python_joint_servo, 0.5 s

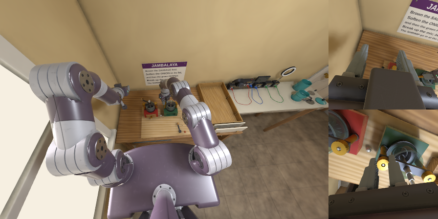R joints -13 72 15 48 1 46 163, 576 -68 1040, -1 0 -100, 49 -87 -1, 23. L joints 3 7 33 116 0 -32 0, 536 217 1297, 82 5 -57, 6 -100 0, 60. Torso joints 981. Base. Camera 12 -5 1842, 52 -5 -85, -10 -100 0
right.servo_j([-0.227, 1.252, 0.260, 0.832, 0.010, 0.804, 2.849])
right.gripper.move(0.023)
left.servo_j([0.056, 0.129, 0.582, 2.017, 0.001, -0.551, -0.002])
left.gripper.move(0.060)
torso.move(0.981)
base.move(0.000, 0.000, 0.000)

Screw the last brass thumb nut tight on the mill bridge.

right.servo_j([-0.228, 1.240, 0.270, 0.844, 0.004, 0.789, 2.655])
right.gripper.move(0.034)
left.servo_j([0.056, 0.128, 0.582, 2.018, 0.001, -0.551, -0.002])
